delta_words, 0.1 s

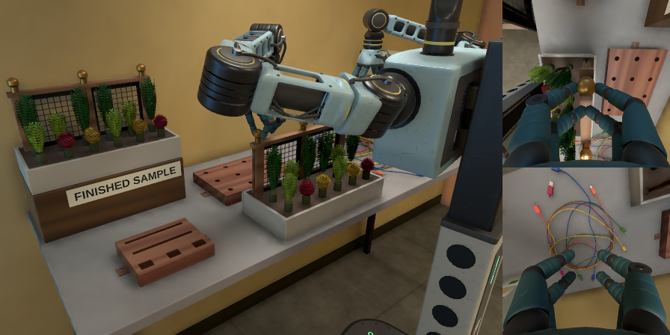R 392 303 1306, 0 100 -1, -93 0 -38, 30, tips 19 -23 131, 19 23 131, -19 23 131, -19 -24 131. L 33 319 929, 0 100 0, -60 0 80, 18, tips 18 17 130, 19 -17 131, -19 -6 126, -19 5 127. Base. Camera 552, 0 41 91, 100 0 0

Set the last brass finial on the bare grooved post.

R right 0 tipaway 0 close 1i500500500m500500500r500500500 L right 0 close 14t500501500i500500499m500501500r500501500 B500500500
